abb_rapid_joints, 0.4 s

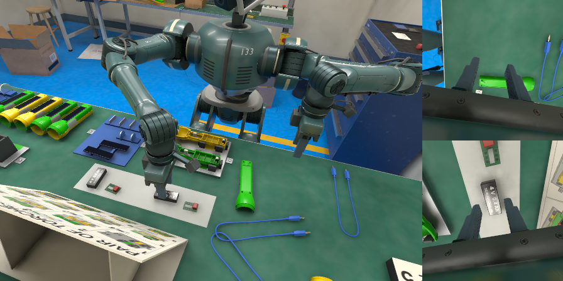R joints 103 11 -108 63 -72 83 -46, 560 -54 51, -1 0 -100, 100 9 -1, 39. L joints 120 65 -103 120 -72 96 -35, 369 271 134, 0 0 -100, 100 1 0, 44. Torso joints 258. Base. Camera 894 137 571, -72 -16 -67, -27 96 6
T_ROB_R: MoveAbsJ [102.6,10.5,-107.8,63.1,-71.7,82.5,-45.9], vmax, fine, tool0;
T_ROB_R: g_MoveTo 38.7;
T_ROB_L: MoveAbsJ [119.8,65.3,-102.7,120.2,-72.3,96.2,-35.1], vmax, fine, tool0;
T_ROB_L: g_MoveTo 44.1;
Set_torso [258.0];
Set_base [0.0,0.0,0.0];

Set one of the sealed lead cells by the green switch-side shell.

T_ROB_R: MoveAbsJ [101.9,10.5,-108.1,63.4,-72.3,81.6,-45.6], vmax, fine, tool0;
